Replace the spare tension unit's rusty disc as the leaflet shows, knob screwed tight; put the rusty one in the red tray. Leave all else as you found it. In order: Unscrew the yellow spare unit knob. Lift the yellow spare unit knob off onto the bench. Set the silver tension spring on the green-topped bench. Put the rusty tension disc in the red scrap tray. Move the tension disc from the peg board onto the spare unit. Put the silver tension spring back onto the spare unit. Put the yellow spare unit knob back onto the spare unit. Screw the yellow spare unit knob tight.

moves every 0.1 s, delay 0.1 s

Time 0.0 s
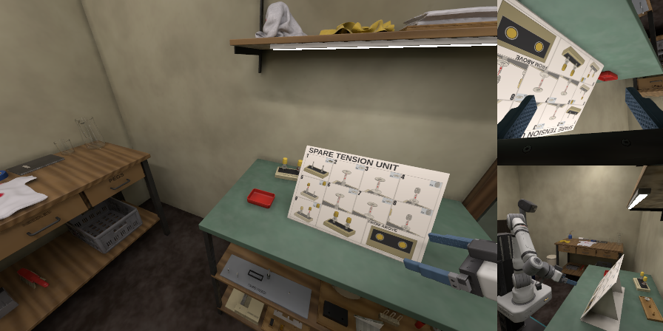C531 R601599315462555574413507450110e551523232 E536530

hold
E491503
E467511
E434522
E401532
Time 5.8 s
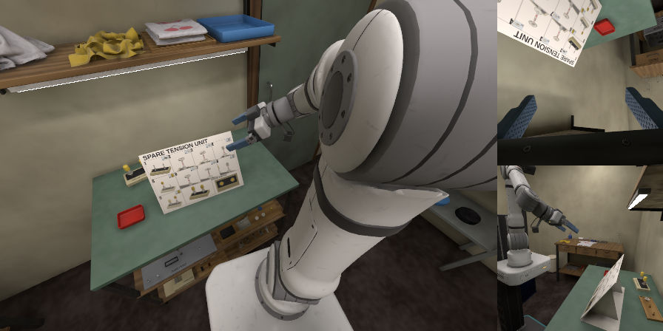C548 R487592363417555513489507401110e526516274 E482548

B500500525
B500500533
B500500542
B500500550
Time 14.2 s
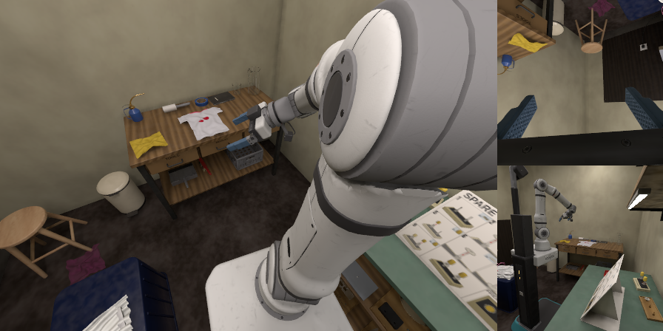C548 R487592363417555513489507401110e526516272 E482548

R501500501500501500500 B522493389
B520496391
R498498495 B521496387
B524490394
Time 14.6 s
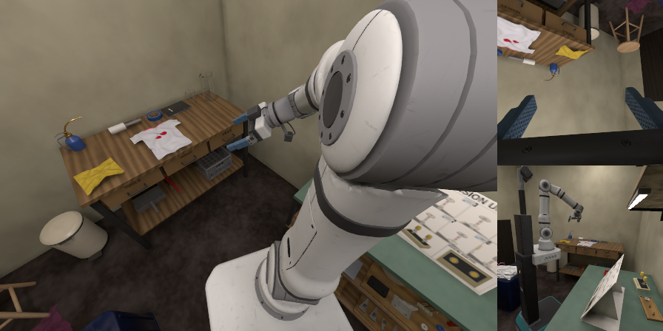C548 R488592363418555514489508401110e526516273 E482548

B522492401
B519497402
B523491408
R501501504 B525486418
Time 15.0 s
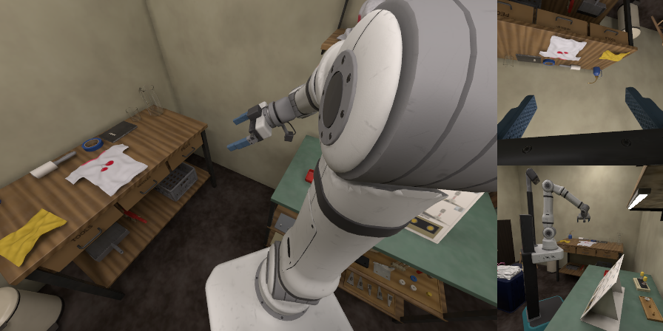C548 R488590364418555514489509401110e527515275 E482548

B520493425
B520492418
B522486429
B520487427
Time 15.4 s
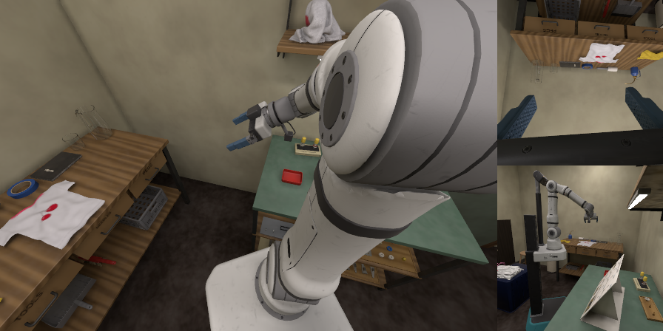C548 R488591364418555514489509401110e527515275 E482548

B516491426
B519486431
B519483435
B514487439
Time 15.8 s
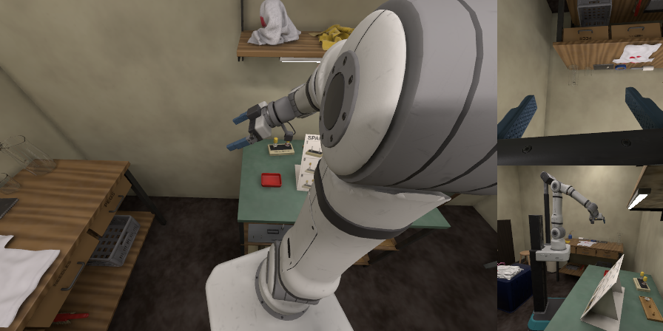C548 R488591363418555514488508401110e526516272 E482548

B511488440
B511482454
B509482456
R501501502 B507483456
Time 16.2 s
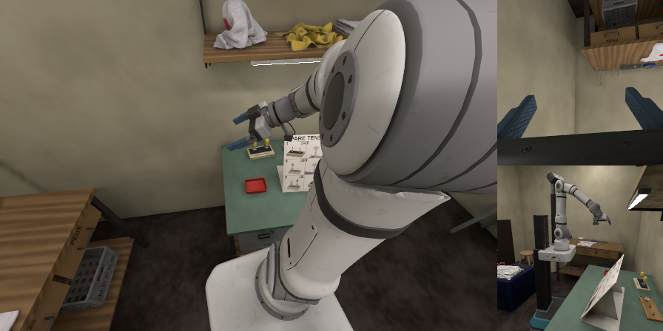C549 R487592363418555514488507401110e525516271 E482548

B507481459
R500500500500499500500 B506480468
B503481472
B502480473
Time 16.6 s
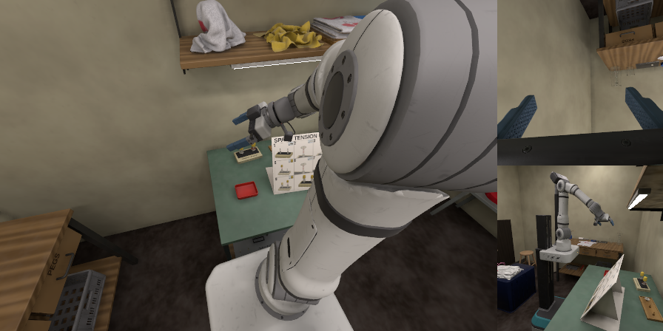C549 R487592363417555513490507401110e525516272 E482548

B502479480
B501479487
hold
hold
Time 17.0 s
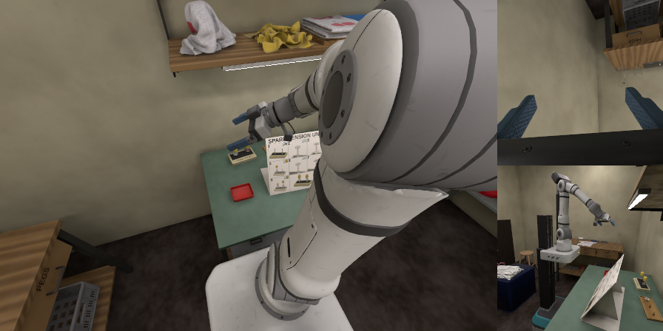C548 R487592363417555513490507401110e526516273 E482548

hold
R500500501
hold
hold
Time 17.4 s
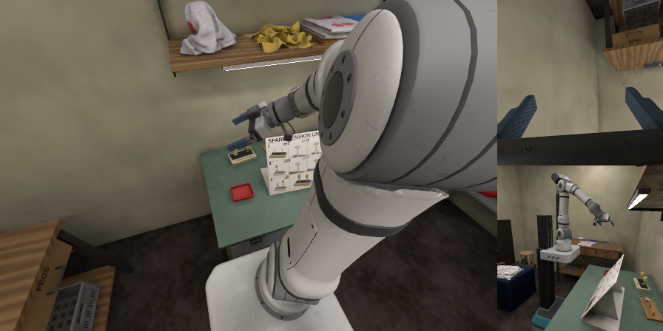C548 R487592363417555513490507401110e526516274 E482548

hold
hold
hold
hold
R500510513496500498494 B500500500
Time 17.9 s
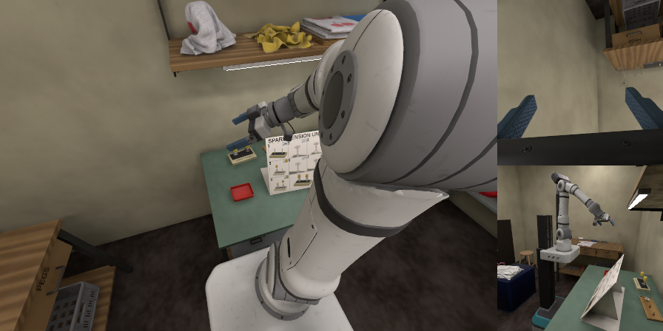C548 R487592363417555513490508401110e526516274 E482548

R499522527491501497485
R498531539488501495500
R498535541488501494483
R499536541488501493500
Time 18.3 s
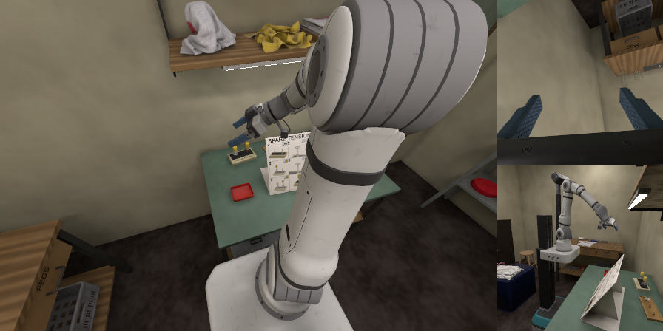C548 R487602375421561505489495401091e527517288 E482548

R500537542488502492492
R501539542489502491500
R501539540490502491494
R502540539491503490500
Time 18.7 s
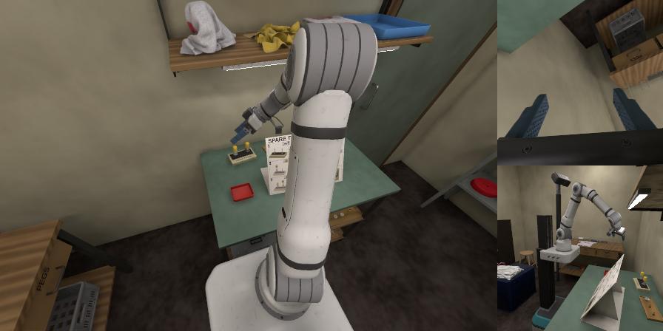C548 R487618393429570495486479403076e527525314 E482548

R503542539492503489495
R503543537493503488500
R504544536494504488497
R506545534495504487500
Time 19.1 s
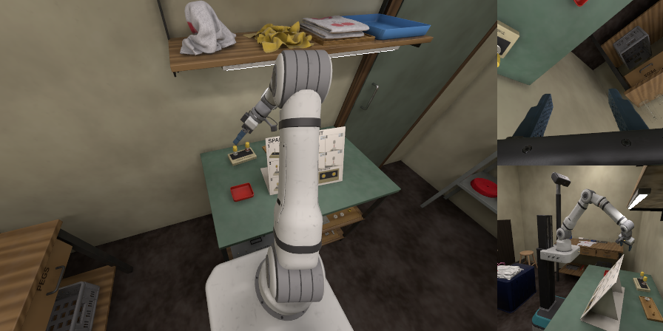C548 R488637409440579488478470407066e525538335 E482548

R508546534497504486496
R509545536499505485500
R510542537500505484500
R511535540503504483500
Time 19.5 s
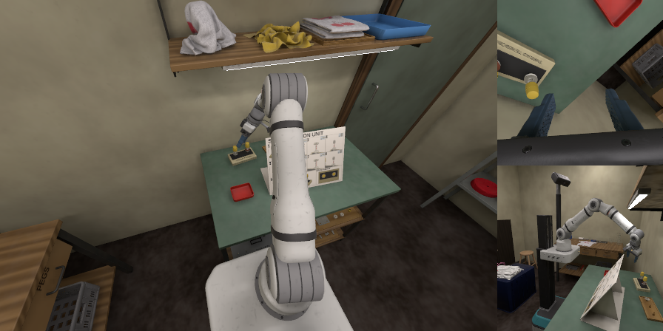C548 R492656424457589487466471411062e522553351 E482548

R513527543505502481500
R514515542506501481500
R513507539507500482500
R512506533507500483500
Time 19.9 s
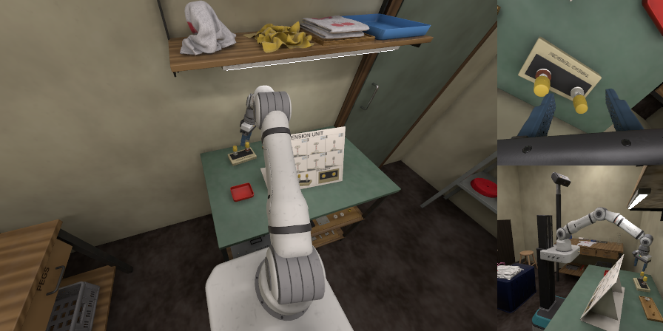C548 R497667442482598493458486410062e517569360 E482548

R510508526506500486500
R506509515504500491500
R503506506502500495500
R501503501
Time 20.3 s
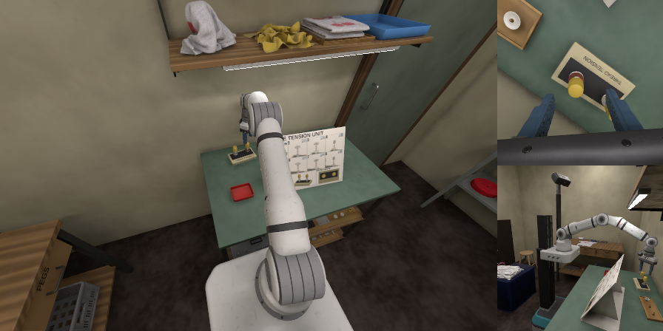C548 R500671451499600499457499410062e513578364 E482548

R500500500
hold
hold
hold
R499509502500500500487
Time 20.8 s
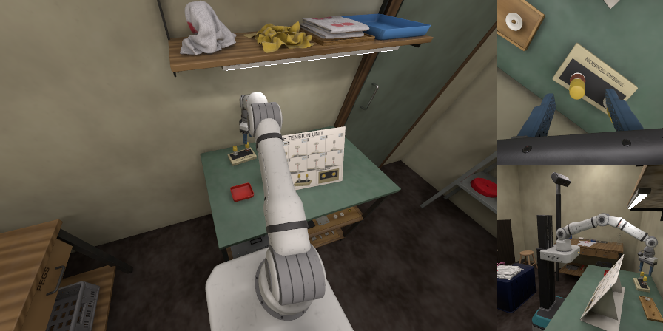C548 R500671451500600500457500410062e513579365 E482548

R498518505500499500478
R497524505
R497523504500500500477
R499521501
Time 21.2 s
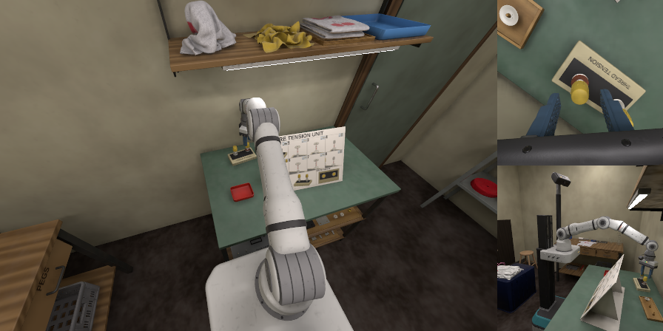C548 R500679453500600500457500410044e512585367 E482548

R500518501
R500510500
R500503499
hold
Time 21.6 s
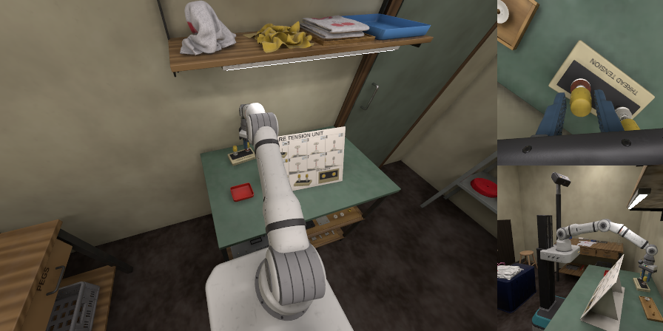C548 R499685453500600500457500410035e512590368 E482548

R500500500500500500465
hold
hold
hold
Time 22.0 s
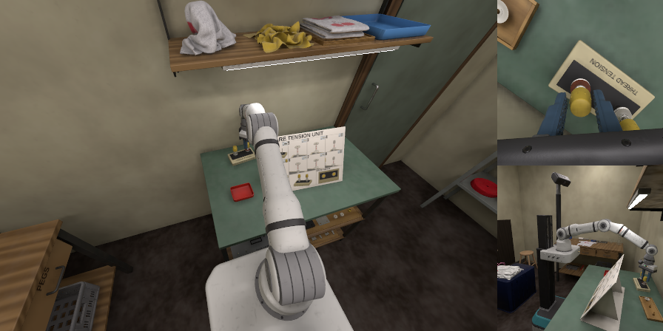C548 R499685453500600500457500410028e512590368 E482548

hold
hold
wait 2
R501499500500478500500
R501499500500456500500
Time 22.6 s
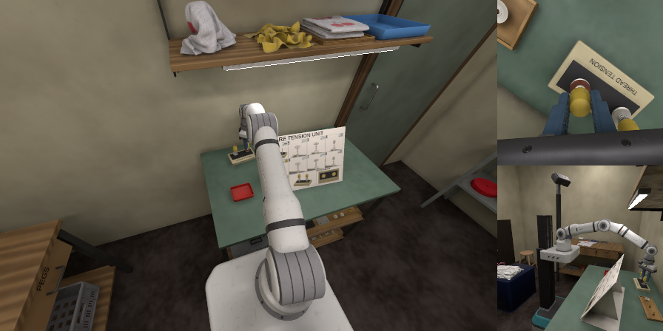C548 R499685453500600500460500408025e512590368 E482548

R501499500500448500500
R501499500500447500500
R501499500500447500500
R501499501500447500500
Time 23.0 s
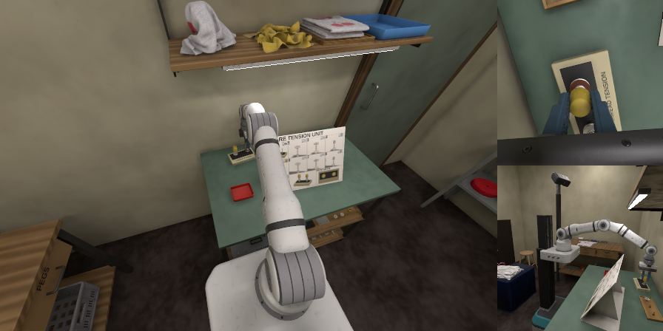C548 R499685453500600500535500406025e512589368 E482548

R500499501500447500500
R500499501500447500500
R500499501499447500500
R500499501499447500500
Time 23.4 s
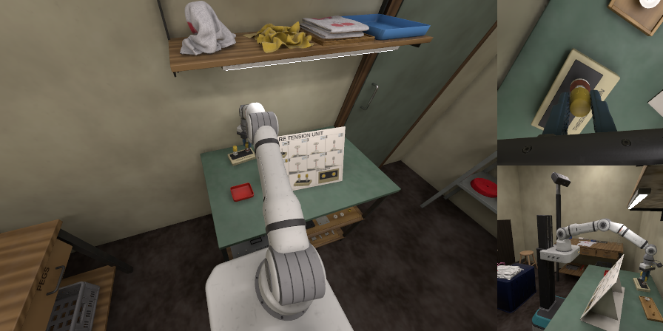C548 R499685453500600500591500458025e512589368 E482548

R500499501500447500500
R500499501500447500500
R500499501500447500500
R500499501500446500500
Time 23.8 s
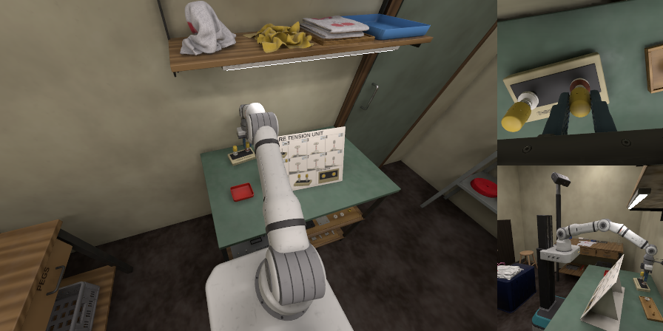C548 R499685453500600500594500534025e512590368 E482548

R499499501500446501500
R499499501500447501500
R499499501500447501500
R499499501500447500500
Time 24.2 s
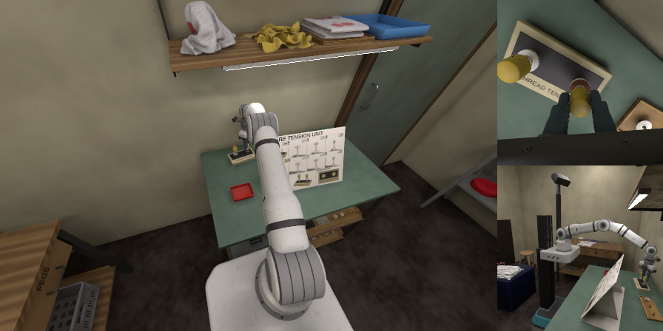C548 R499685453500600500543500590025e512589368 E482548

R499499501500447500500
R499499500500447500500
R499499500500447500500
R499499500499447500500
